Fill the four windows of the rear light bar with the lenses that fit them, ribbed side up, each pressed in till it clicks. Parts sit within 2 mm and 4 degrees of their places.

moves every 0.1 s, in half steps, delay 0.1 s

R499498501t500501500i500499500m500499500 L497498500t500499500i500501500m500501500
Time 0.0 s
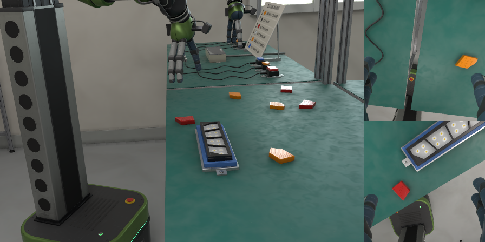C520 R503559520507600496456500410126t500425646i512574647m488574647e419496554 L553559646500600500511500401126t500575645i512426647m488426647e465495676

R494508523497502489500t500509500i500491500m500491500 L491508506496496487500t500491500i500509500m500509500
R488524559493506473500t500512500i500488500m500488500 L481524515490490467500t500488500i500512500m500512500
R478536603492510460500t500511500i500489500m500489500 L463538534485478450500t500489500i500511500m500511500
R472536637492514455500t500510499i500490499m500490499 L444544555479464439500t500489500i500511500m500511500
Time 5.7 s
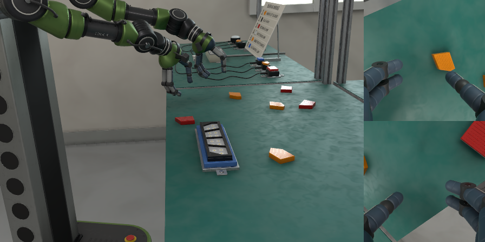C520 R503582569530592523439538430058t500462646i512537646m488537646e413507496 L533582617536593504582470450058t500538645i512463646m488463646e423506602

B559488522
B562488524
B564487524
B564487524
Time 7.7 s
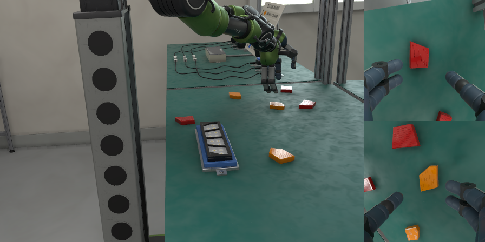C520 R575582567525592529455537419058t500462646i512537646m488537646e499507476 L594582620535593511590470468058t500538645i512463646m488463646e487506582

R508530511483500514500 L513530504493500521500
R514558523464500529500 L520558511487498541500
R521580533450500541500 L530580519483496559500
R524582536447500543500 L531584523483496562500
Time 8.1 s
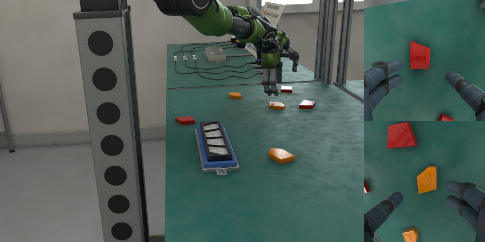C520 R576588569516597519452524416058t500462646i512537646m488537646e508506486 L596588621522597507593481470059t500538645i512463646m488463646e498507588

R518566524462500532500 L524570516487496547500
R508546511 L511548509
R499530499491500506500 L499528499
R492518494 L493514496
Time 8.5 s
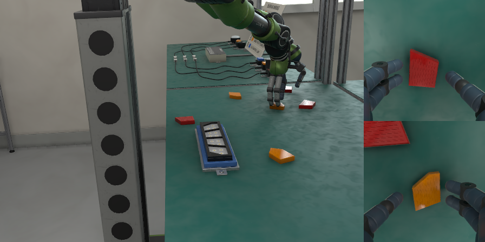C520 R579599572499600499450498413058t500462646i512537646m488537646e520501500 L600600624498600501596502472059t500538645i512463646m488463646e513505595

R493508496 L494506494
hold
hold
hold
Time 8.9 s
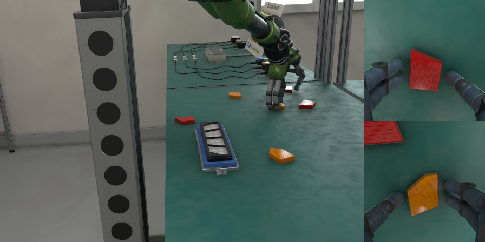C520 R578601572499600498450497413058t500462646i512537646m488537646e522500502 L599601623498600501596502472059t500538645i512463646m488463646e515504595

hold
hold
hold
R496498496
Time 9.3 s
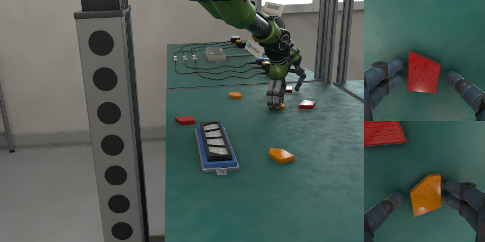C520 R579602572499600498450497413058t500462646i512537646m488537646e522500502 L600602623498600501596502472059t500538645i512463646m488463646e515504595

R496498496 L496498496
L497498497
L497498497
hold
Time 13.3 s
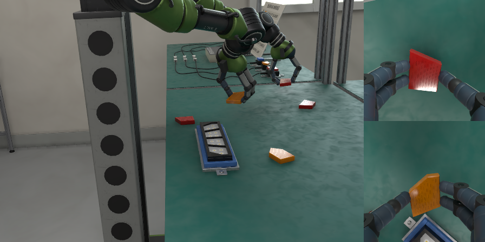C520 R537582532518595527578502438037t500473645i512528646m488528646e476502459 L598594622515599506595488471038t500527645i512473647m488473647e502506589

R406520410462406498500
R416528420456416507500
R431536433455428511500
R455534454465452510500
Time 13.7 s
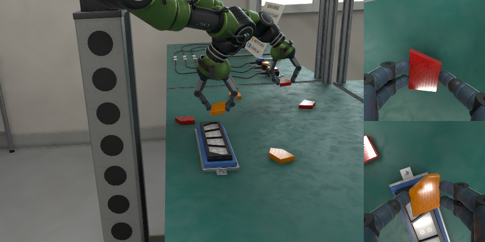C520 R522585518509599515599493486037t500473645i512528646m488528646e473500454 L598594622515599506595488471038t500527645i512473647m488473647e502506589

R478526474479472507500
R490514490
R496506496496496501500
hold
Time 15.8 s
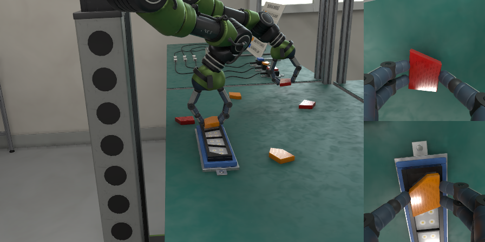C520 R517593513503600503600497503037t500473645i512528646m488528646e479502454 L598594622515599506595488471038t500527645i512473647m488473647e502506589

hold
hold
hold
Rt500505499i500494499m500494499
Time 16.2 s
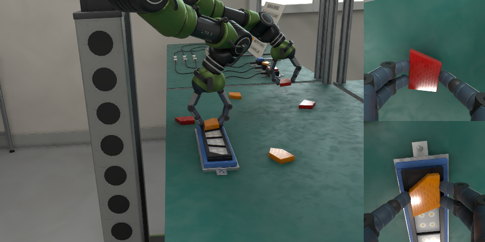C520 R517594513503600503600497503037t500473645i512528646m488528646e479502455 L598594622515599506595488471038t500527645i512473647m488473647e502506589

R499502499t500502500i500498500m500498500
Rt500499500i500501500m500501500
Rt500498500i500502500m500502500
Rt500497500i500503500m500503500
Rt500496500i500504500m500505500
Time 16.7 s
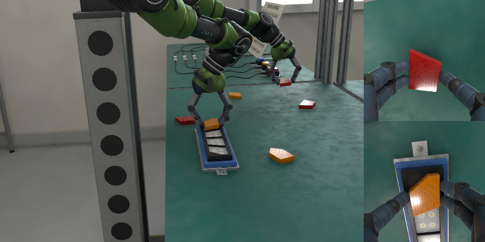C520 R517594513503600503600497503041t500471645i512529647m488529646e479502455 L598594622515599506595488471038t500527645i512473647m488473647e502506589

Rt500491500i500507500m500510500
Rm500507500
hold
hold
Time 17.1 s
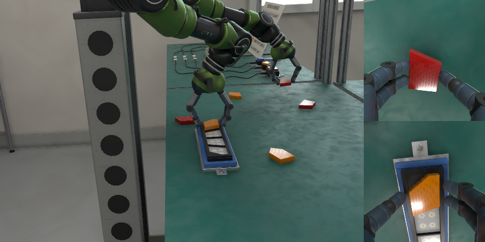C520 R517594513503600503600496503055t500463645i512535647m488537646e479502455 L598594622515599506595488471038t500527645i512473647m488473647e502506589

R499496501
R497478500
R492464500499500501500
R465464495496500504500
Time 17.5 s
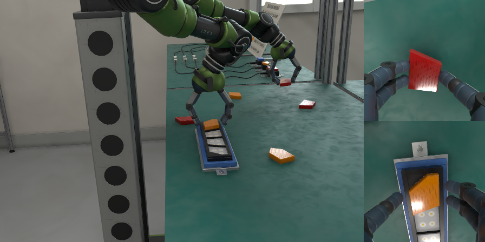C520 R517592513503600503600496503057t500462645i512536647m488537646e479502454 L598594622515599506595488471038t500527645i512473647m488473647e502506589

R438480494494500506500
R439502492494500506500
R462518495
R486526497
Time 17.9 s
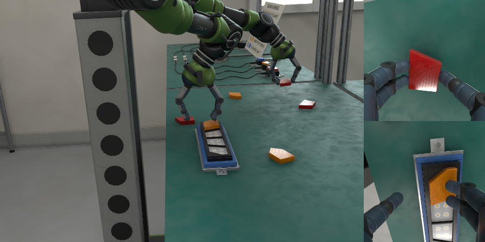C520 R509590512501600500600499503057t500462645i512536647m488537646e479500449 L598594622515599506595488471038t500527645i512473647m488473647e502506589

R496528499
R497526500
R497530500i500501501
R497528500
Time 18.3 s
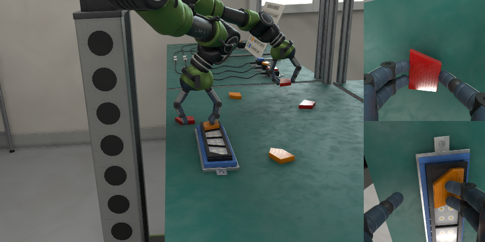C520 R509592512502600500600498503057t500462645i512536645m488536645e480500449 L598594622515599506595488471038t500527645i512473647m488473647e502506589

Ri500502502m500501502
hold
Ri500503503m500502503
hold
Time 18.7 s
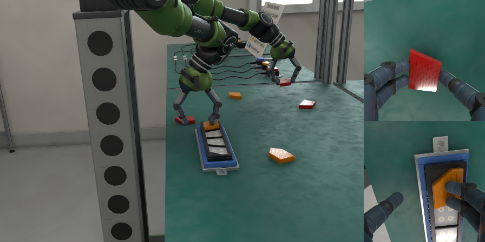C520 R509593512504600500600496502056t500462645i512535645m488536645e480500448 L597594622515599506595488471038t500527645i512473647m488473647e502506589

Ri500504504m500502504
R496510499 L492486486503508497500
R496484499i500505504m500503504 L476464459506522492500
R516466493503502509500 L454448425510542487500
R551456486508512503500i500505502 L434444391513562482500
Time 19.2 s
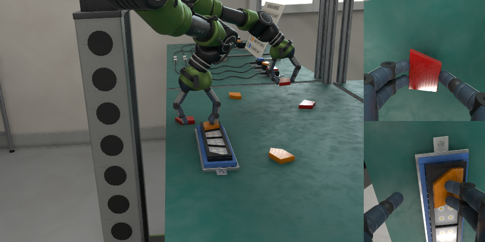C520 R508592512504600500600496503057t500462645i512536647m488537647e480500448 L596593620516598507594487467038t500527645i512473647m488473647e499507588

R589458477513522493500i500499499m500499499 L419454369514576480500
R619468467514530486500i500497498m500498498 L412464356513584482500
R638476457513538482500 L412472354511586486500
R649480449510542479500 L412480354511586492500
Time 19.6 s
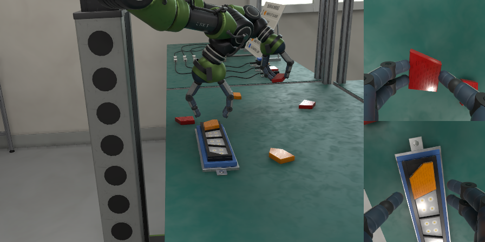C520 R523585508506600507599495490058t500462645i512538648m488537647e470500458 L583584598530595505569482430038t500527645i512473647m488473647e476504580

R649484440509546480500 L413486352510588496500
R646486432506550483500 L413490352507588499500
R638486418502556487500 L413492352506588500500
R628486402500562492500 L412492351506588500500
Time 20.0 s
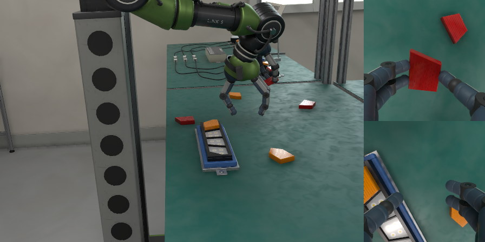C520 R544583500516598509594487468058t500462645i512537647m488537647e471502469 L571581577533594497533486407038t500527645i512473647m488473647e467502582

R608484385499568496500 L412494351506588500500
R584484369500572497500 L412498351504590499500
R549484356500574497500 L413500352503590497500
R513486347499574499500 L413502352503590497500
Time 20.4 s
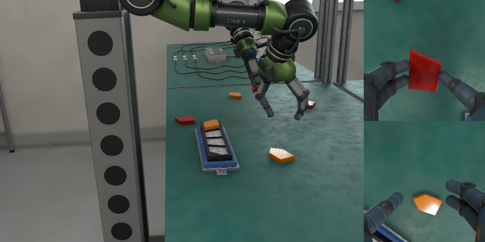C520 R564580480522598502572486433058t500462645i512537647m488537647e482505479 L555580549528595485478491403038t500527645i512473647m488473647e465501596

R477488348497572500500 L412502351503588497500
R449488351494566500500 L411504349504588496500
R428488358491560503500 L411506349507588496500
R413490366489556503500 L412510348513588499500
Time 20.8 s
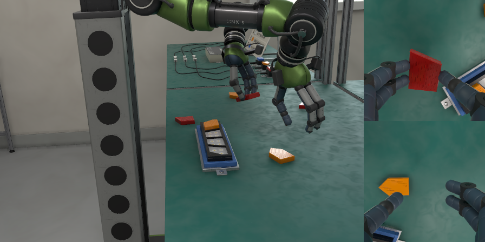C520 R561578455521598494541485410058t500462645i512537647m488537647e484505486 L541581525521595476435495425038t500527645i512473647m488473647e478504602

R402490375486552503500 L412514348521588502500
R393490380484548501500 L415518345531588503500
R392490390484542498500 L419524352538582505500
R396488400484536496500 L428532366544574507500
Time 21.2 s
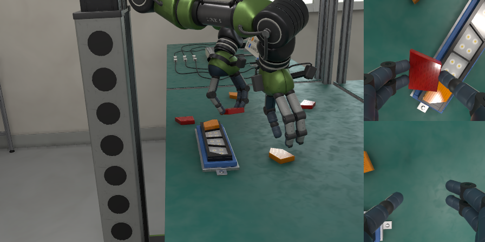C520 R546576434517597482514480403058t500462645i512537647m488537647e486504494 L527584501510598481407502464038t500527645i512473647m488473647e497507585

R414488424487528496500 L441530398538556507500
R441490451492518497500 L464524437527536504500
R469492477 L480514472
hold
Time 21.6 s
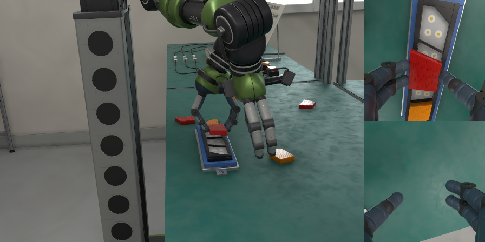C520 R533575421517595475499474403058t500462645i512537647m488537647e490504497 L518589485504600499400504495038t500527645i512473647m488473647e505503562

R496496501497502500500
R497498503
hold
hold
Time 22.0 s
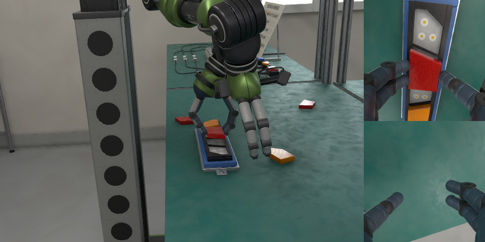C520 R532574421516595473498473404058t500462645i512537647m488537647e490504498 L518589485504600499400504496038t500527645i512473647m488473647e505503561

hold
R499498501
L500500506
R499496504 L501502507
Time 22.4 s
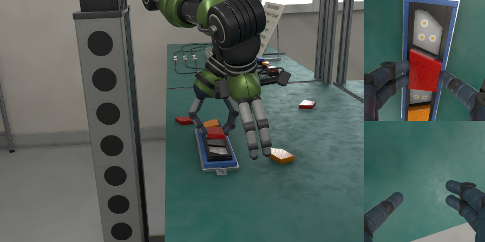C520 R532575420516595473497473404058t500462645i512537647m488537647e490504498 L518589484504600499400504496038t500527645i512473647m488473647e505503561

hold
hold
hold
L499500501
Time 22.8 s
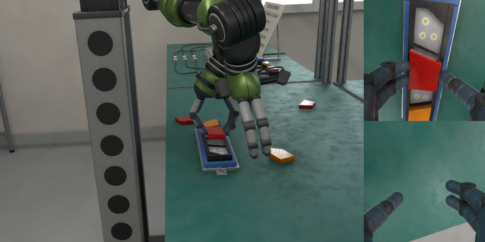C520 R532574421516595473497473404058t500462645i512537647m488537647e490504498 L518590485504600499400504496038t500527645i512473647m488473647e505503561

L500508503
L500516503500502500500
L500520503
L500518500
L500516500
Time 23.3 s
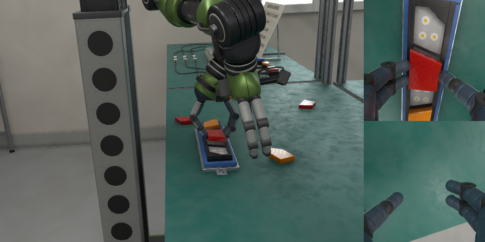C520 R532574421516595473497473404058t500462645i512537647m488537647e490504498 L518592485504600500400504497038t500527645i512473647m488473647e506502560

L500512500t500493499i500508498m500508498
L499508501
hold
hold
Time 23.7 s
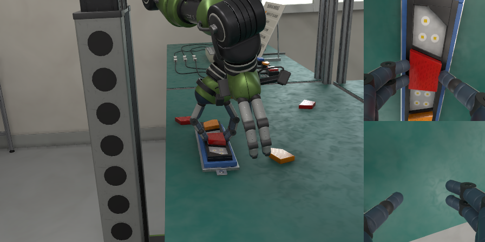C520 R532574421516595473497473404058t500462645i512537647m488537647e490504498 L518594485503600500400503497038t500527645i512473646m488473646e506502559

hold
Lt500496500i500504499m500504499
Lt500499500i500500501m500500501
Lt500502500i500498500m500498500
L497504503t500503500i500497500m500497500
Lt500504500i500496500m500496500
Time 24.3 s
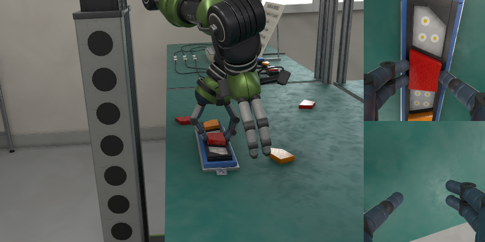C520 R532574421516595473497473404058t500462645i512537647m488537647e490504498 L518594485503600500400503497040t500529645i512472647m488472647e506502559

Lt500508500i500491500m500491500
Lt500510500m500490500
Lt500510500m500493500
Lt500504500i500498500m500498500
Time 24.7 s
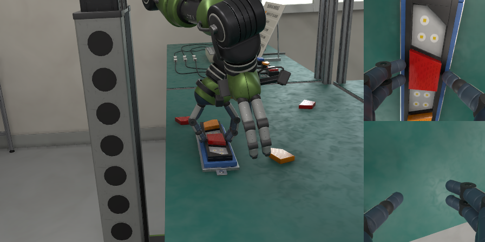C520 R532574421516595473497473404058t500462645i512537647m488537647e490504498 L518594485504600500400504497056t500537645i512464647m488464647e506502559

Lt500500501
L499488501
L499470501
L480462500501500501500t500499500
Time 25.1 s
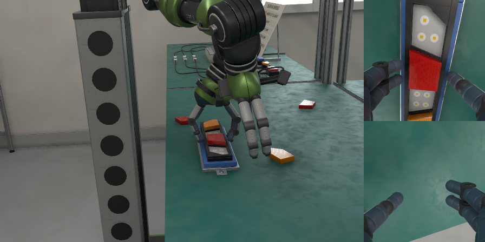C520 R532574421516595473497473404058t500462645i512537647m488537647e490504498 L518594485504600500400504497059t500539646i512463647m488463647e506502560

L446470497501500507500
L432490497
L448510498
L475522500500500503500
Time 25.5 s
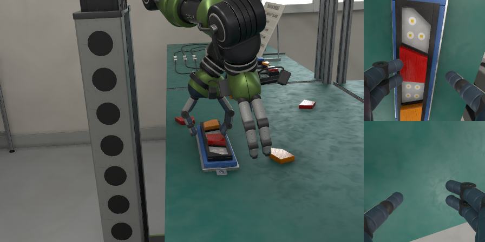C520 R532574421516595473497473404058t500462645i512537647m488537647e490504498 L512589484501600500400501497058t500538646i512463647m488463647e504503561

L493528501
L499528501
L499532504
L497532506
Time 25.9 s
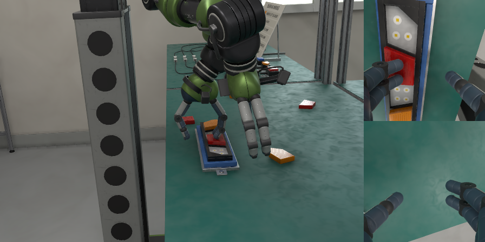C520 R532574421516595473497473404058t500462645i512537647m488537647e490503498 L509592484501600500400501497058t500538646i512464646m488463646e504502560

R500500500 L496530504
Li500498502m500499502
Li500498503m500499503
L499528504m500499503
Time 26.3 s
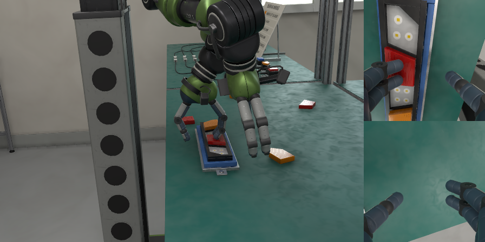C520 R532574421516595473497473404058t500462645i512537647m488537647e490503498 L509592484504600500400504496058t500538646i512464645m488463645e503502560

Lm500499504
R504500504501496501500 L499524504i500498504
R525504526503484506500 L499500504
R552510556507466510500 L500476508499502510500
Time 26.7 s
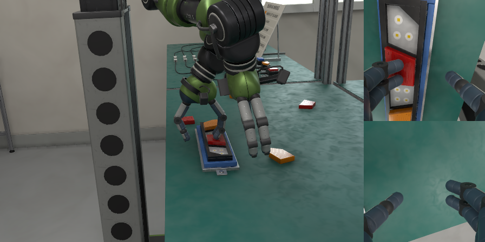C520 R533574422516595474500473404058t500462645i512537647m488537647e490504498 L509592484504600500400504496058t500538646i512464647m488463647e503503561

R577512590507448513500 L508460537486504506500
R590510614508434511500 L519448571470502498500
R589508631507424507500 L529452615459504493500i500501499m500501499
R587506642507418504500 L536460647455502488500i500501498m500501498
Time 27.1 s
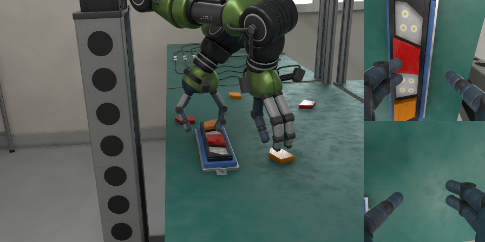C520 R547576438516597483533478408058t500462645i512537647m488537647e483504492 L512586492504599488400503497059t500538646i512462649m488462648e499506578

R578506648504412501500 L540472663463502486500i500501498
R571508649503408500500 L543480666475502486500
R560510649501404499500 L544486662489502486500
R547510647500400500500 L544490662500500486500
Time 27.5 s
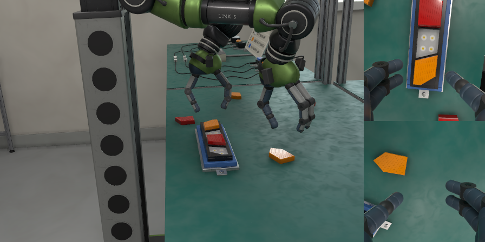C520 R559578463521598493574480436058t500462645i512537647m488537647e480504483 L519582518510595470400510498058t500538646i512463647m488463647e484504603

R530510647497396500500 L543494660510500485500
R513510647494396500500 L543496663514500483500
R493508644493396499500 L543498663517500483500
R475510640493396499500 L543500663520498483500
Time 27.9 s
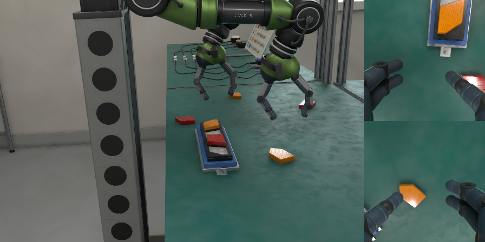C520 R563579487522598502597479487058t500462645i512537647m488537647e483505474 L527581544517595475402518499058t500538646i512463647m488463647e467500607

R455510634494396497500 L543504663526498483500
R438510628494394497500 L544506662530498482500
R420512621494396497500 L544508662534498486500
R403512615494396497500 L543512660538496490500
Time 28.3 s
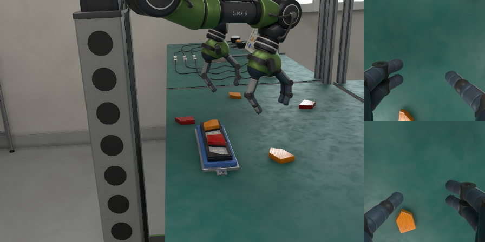C520 R554581508520598510587478544058t500462645i512537647m488537647e485505468 L535582571526596488404527501058t500538646i512463647m488463647e457498595

R387514608499398499500 L544516659538496496500
R375514601500400500500 L544522659537496500500
R365516591501404501500 L543530646530498502500
R359518582504410501500 L534538626523500500500
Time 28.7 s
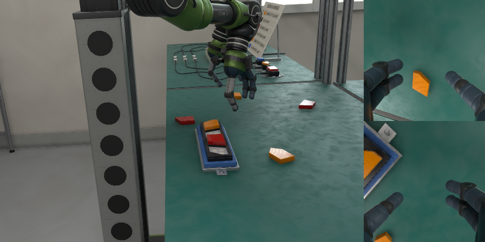C520 R535583526513598517549478584058t500462645i512537647m488537647e489505461 L542585596528596506404527504058t500538646i512463647m488463647e462500582

R354520574508416500500 L523534586
R352522567511420500500 L511526548
R360524554514430497500
R375526544516440496500 L499506507
